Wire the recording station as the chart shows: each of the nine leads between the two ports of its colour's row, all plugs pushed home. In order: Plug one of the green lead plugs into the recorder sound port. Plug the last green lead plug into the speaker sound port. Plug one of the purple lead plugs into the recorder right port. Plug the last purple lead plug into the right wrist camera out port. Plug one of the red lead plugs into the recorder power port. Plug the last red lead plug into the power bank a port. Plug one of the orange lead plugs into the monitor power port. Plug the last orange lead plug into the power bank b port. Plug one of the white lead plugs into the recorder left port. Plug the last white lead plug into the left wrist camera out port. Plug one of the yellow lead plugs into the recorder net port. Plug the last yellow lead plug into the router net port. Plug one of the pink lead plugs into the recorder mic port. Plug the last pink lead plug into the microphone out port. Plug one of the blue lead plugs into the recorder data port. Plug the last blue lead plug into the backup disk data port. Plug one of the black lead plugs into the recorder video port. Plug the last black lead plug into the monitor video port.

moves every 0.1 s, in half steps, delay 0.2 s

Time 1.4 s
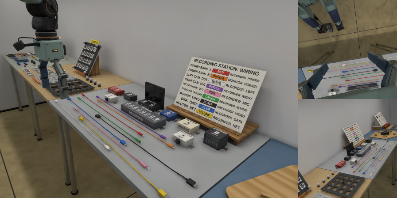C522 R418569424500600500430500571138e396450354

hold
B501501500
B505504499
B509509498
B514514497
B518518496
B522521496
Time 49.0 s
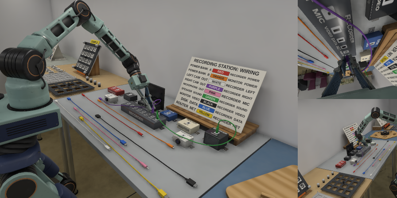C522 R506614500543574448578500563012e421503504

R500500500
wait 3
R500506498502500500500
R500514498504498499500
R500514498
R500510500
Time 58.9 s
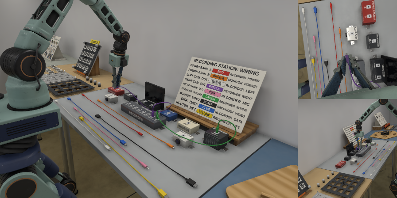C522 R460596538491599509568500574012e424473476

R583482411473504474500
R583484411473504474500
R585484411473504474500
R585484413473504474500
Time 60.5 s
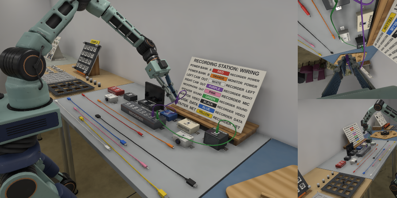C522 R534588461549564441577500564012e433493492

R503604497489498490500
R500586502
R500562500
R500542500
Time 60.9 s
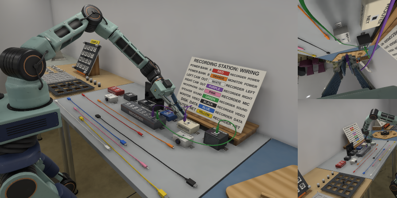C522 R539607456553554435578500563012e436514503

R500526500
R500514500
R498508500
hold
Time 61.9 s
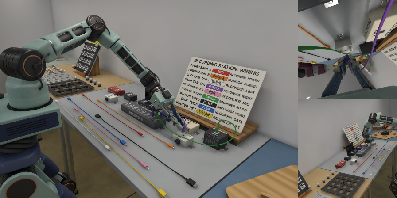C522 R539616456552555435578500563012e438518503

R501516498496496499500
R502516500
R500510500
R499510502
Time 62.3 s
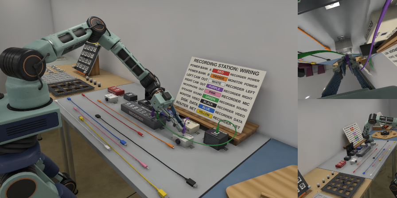C522 R539618456553555435577501563012e438520504

R500512500
R500514500
R500514500
R500514500
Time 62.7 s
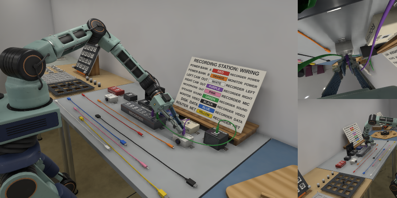C522 R539620456553554435577501564012e438522504

hold
R500512500
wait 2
R500518500
R500522500
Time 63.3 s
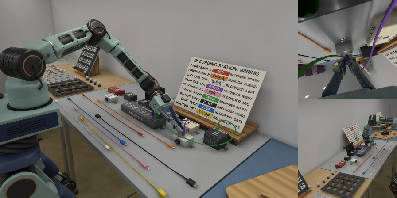C522 R539620456554554435577500564012e438523505

R500520500
R500516500
R500508500
R500500500
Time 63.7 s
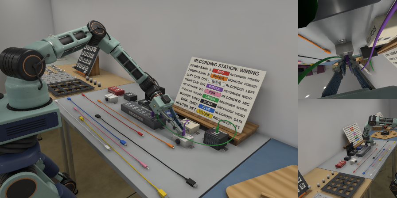C522 R539621456554553434577500564012e438524505

R500498500
hold
R500498500
hold
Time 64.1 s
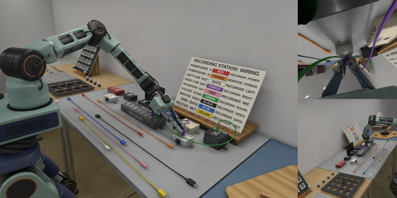C522 R539621456553554435577501564012e438523505

R500498500498498499514
R500498500498498499508
R500498500500500500500
hold
R500502500500498500500
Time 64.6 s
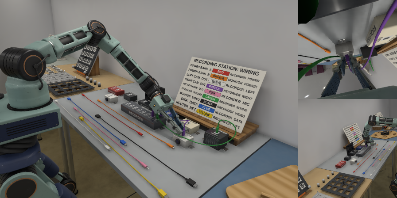C522 R539621456554553435577501564020e438523505

hold
R500500500
hold
hold
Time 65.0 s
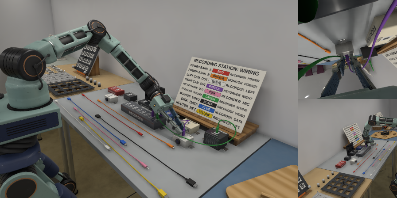C522 R539621456553554435577501564020e438523505

R489488513e490484500
R478472526
R472448536505498503500
R467428539511500510540
R466414537518502516500
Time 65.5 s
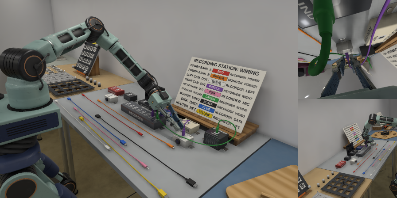C522 R535615461553555436577500564020e434516504

R462410538524502521500
R443434551529502524500
R424462568531502525500
R418484576532502527500
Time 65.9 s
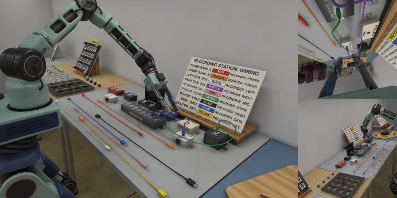C522 R525597471544572447577500564052e430490491

R416494577534502529500
R416498575536502530500
R416500577536500530500
R416504577539500532500
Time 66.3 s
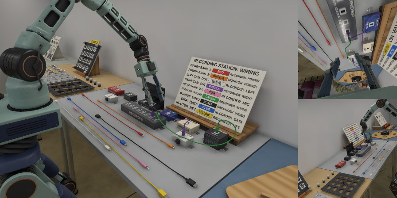C522 R506595487527590467577500564060e427477479

R416504577539502532500
R416506577539502533500
R418506576539500532500e524488457
R418506576539500532500
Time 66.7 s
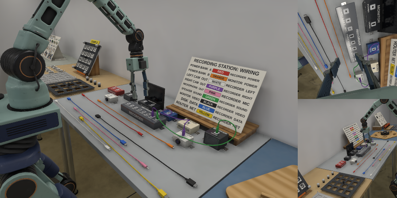C522 R487596504506600493577500563060e428471469

R418506576539500532500
R417508579539500532500
R417508579539502532500
R417508579541502531500
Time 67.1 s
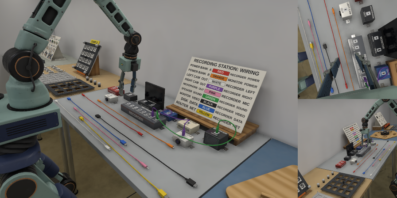C522 R469597520483597520577500564060e433470462

R419508578538500530500
R417510579536500528500
R415512581536502528500
R413512582535502526500
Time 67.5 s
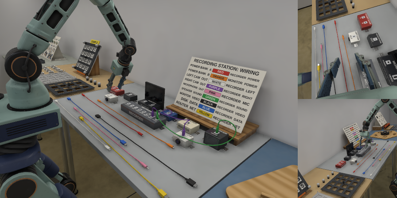C522 R450599536464582544577500564060e443475459

R415514581533502523500
R415516581528502520500e569572505
R413520582521502517500e563578513
R413524582513502511500e541572533
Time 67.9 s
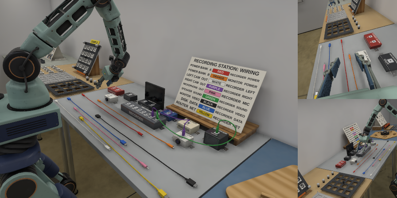C522 R430602554451563560577500563060e456487460

R411528582e520564548
R413532582e512566557
R419538578
R432538565
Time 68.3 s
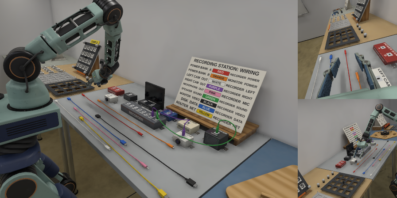C522 R411608571448558563577500563060e461502471

R448534548
R465528533
R479522524
R489514515
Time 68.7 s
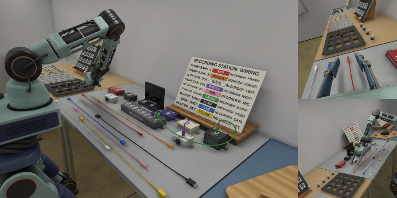C522 R398616581448558563577500564060e462515480

R494508510
R497504503
hold
hold
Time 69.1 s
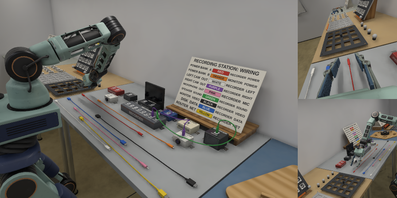C522 R396618584448557563577500563060e463519481

hold
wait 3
R495512505500500500460
R492522508500500500460
R490530509500500500460
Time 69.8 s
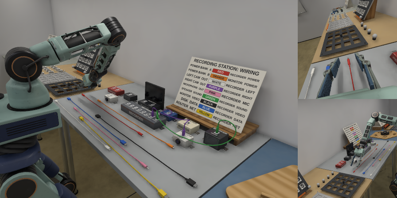C522 R396618584448557564578500563060e463520481

R490532509500502500467
R490538509
R494536508500500500500e512560497
R497528505
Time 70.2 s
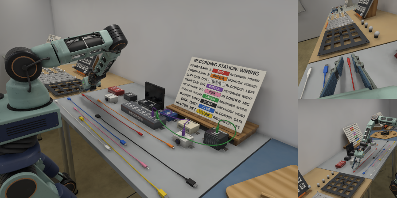C522 R393625585448557563578500563018e466533481

R499518502
R500512500
R500506502
hold
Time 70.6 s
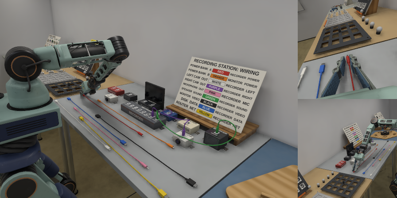C522 R392630586448557563577500563018e467539481

hold
hold
R500502500500500498482
hold
hold
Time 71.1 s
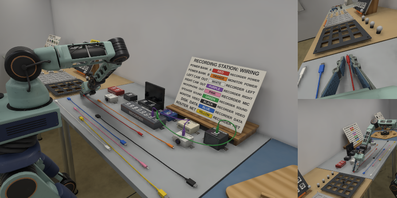C522 R392630586448557564578500563018e467540481

R502502501
hold
hold
hold
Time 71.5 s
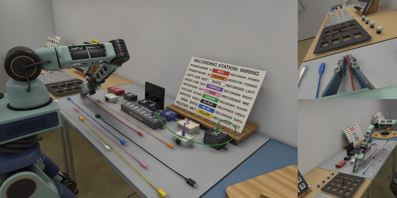C522 R392630586448558563577500563011e468540481

hold
R502480500
R504458499498500499500
R505444495493498496500
R508442492487498491500
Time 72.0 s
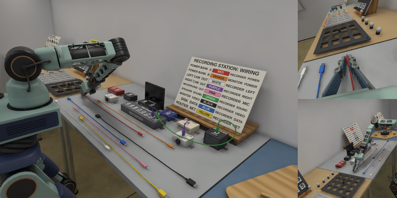C522 R393626586449558563578500563011e466534481

R514438488485500489500
R528436479480498484500e379352518
R540434471474498480500e351356513
R553436464469498477500e342380504
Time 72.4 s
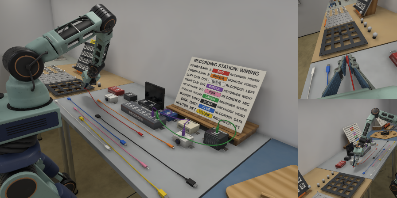C522 R398613583454569556577500563011e445499488

R569440456462500472500e355412499
R584450448459500469500e382444499
R588460447458500465500e408472504
R591470444456500466500
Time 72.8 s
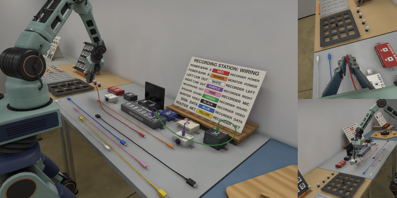C522 R413600574470588537577500563011e416479487

R595478443454500464500
R595484443456500464500
R595486443456500464500
R595486443456500466500
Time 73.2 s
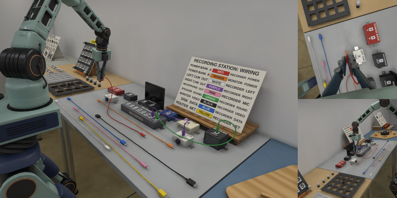C522 R434594563494600508578500563011e404479490

R597490443459500467500
R600494440459500467500
R602498437459500469500
R593518444464500470500
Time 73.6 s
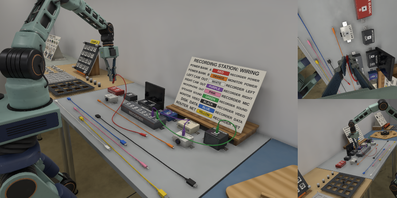C522 R455591551518596478578500563011e401487498

R572552457467498473500
R547574472474498480500
R522582488
R505570497
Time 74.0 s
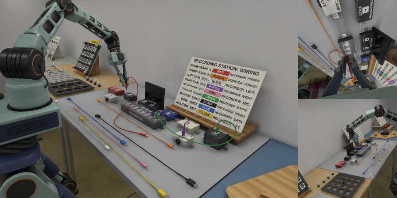C522 R471600541535583456578500563011e402502508

R500554498
R498536500
R500520500500500500500
R500510500
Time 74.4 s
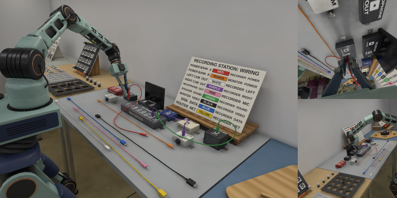C522 R472612541536582456578500563011e402509512

hold
hold
hold
hold
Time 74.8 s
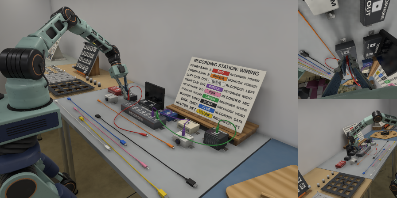C522 R472613541536582456578500563011e403510512

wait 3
R502508500
R501514498500498502500
R501514498
R500510500
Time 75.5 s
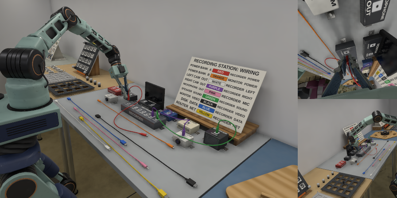C522 R472614541536582456578500563011e403510512

R500510502
R500510500
R500512500
R498514500
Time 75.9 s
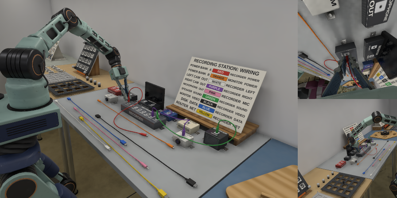C522 R472617541536582456577500564011e403512513

hold
hold
hold
R500512500
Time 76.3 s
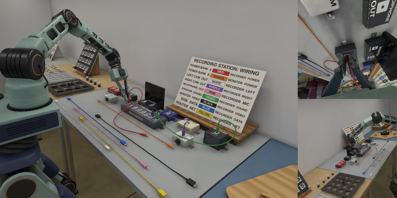C522 R472618541537582456577500564011e403512513

R500516500
R500520500
R500522500
hold
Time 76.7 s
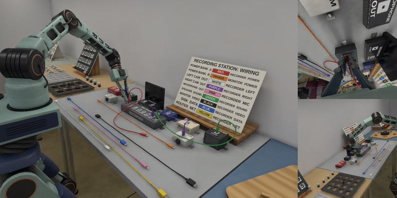C522 R472619541537582456577500564011e403513513

R498514500
R498506500
R500498500502500501500
R500496500
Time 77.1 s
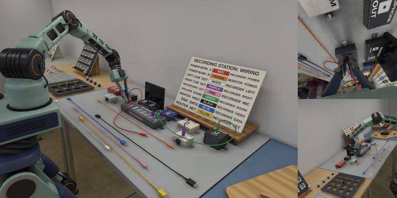C522 R472619541537582456577500564010e403513513

hold
hold
R498496500500500500514
R498496500500500500508
hold
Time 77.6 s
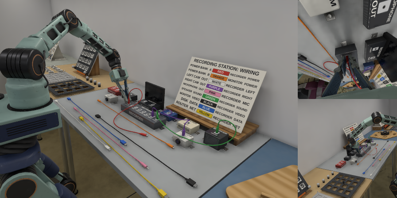C522 R472619540536582456577500564011e403512513

hold
hold
hold
R494482510
R486462518500498500500
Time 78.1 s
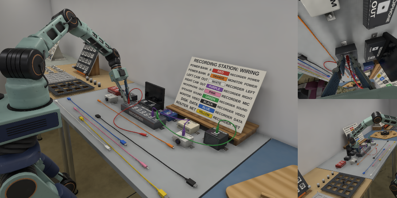C522 R472618541536582457577500564019e403512513

R481444523505488503500
R483436523508474508500
R486432520512460516500
R491432513515452519540
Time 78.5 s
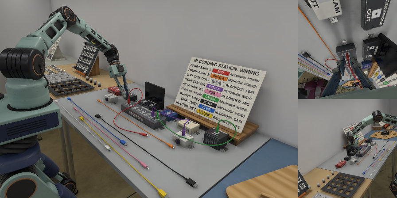C522 R469609545537584461573500569019e400503509

R500438494514450523540
R505448480513446526540
R510466465511446526500
R511480454507446527500
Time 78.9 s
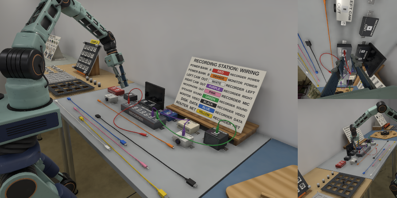C522 R467595545534593484543500590036e404481493

R513492451503446528500
R515498451501446529500
R512500450499446529500
R512502450497446530500
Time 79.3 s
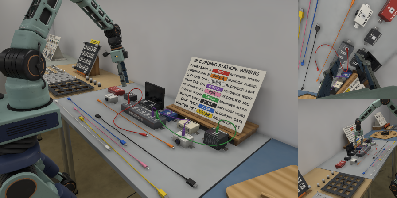C522 R470591536518598499502500600060e416472477

R513502451493446529500
R513506451490444527500
R511506452488446526500
R510506450485446524500
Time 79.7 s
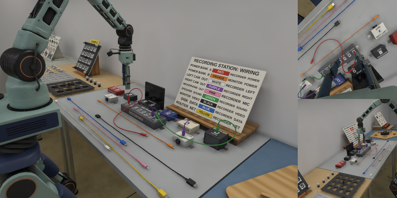C522 R473592525497600498461500592060e429473471

R513508451483444523500
R513508451480444519500
R513510451478446518500
R513510451477446514500
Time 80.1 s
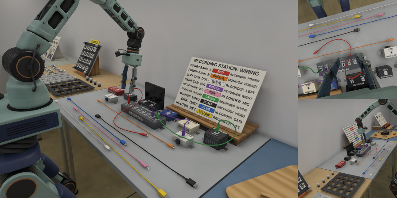C522 R475593514484597482427500568060e438479472

R514510449474446513500
R513512451473446509500
R513514451473446507500
R513514451472446503500
